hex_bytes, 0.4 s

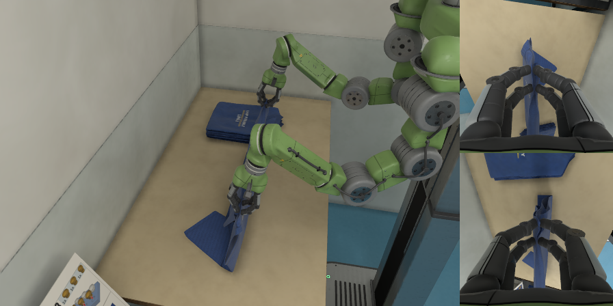R 151 824 1412, -25 97 5, 95 26 -18, 0, tips 18 -3 147, 18 12 146, -18 9 146, -18 -8 147. L 34 824 823, -25 97 5, -95 -26 19, 0, tips 18 1 147, 18 -15 147, -18 -11 147, -18 5 146. Base. Camera 1130, 0 61 79, 100 -1 0

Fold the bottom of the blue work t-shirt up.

7F880C7FC80A800800FFF8008008008008008008008008008008008008017F67F77F6800800FFF8008008008008008008008008008008008007E3802800
